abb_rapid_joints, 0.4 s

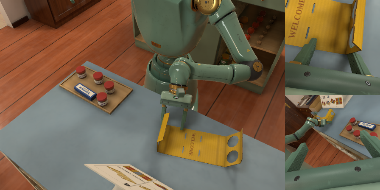R joints 10 65 41 142 -80 75 -14, 372 -224 1094, 41 85 -34, 78 -52 -36, 110. L joints 28 53 -27 127 50 -106 -82, 520 354 796, 60 28 -75, 40 -92 -2, 65. Torso joints 209. Base. Camera 993 640 1568, -50 -45 -74, -64 77 -4
T_ROB_R: MoveAbsJ [10.2,64.5,40.8,141.9,-79.9,75.4,-13.6], vmax, fine, tool0;
T_ROB_R: g_MoveTo 110.0;
T_ROB_L: MoveAbsJ [27.9,52.9,-26.8,126.5,50.5,-106.5,-81.7], vmax, fine, tool0;
T_ROB_L: g_MoveTo 64.6;
Set_torso [208.9];
Set_base [0.0,0.0,0.0];

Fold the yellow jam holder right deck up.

T_ROB_R: MoveAbsJ [10.7,65.2,40.2,141.9,-79.8,74.7,-13.0], vmax, fine, tool0;
T_ROB_L: MoveAbsJ [25.4,55.1,-24.7,125.9,50.6,-98.8,-82.7], vmax, fine, tool0;
T_ROB_L: g_MoveTo 57.6;
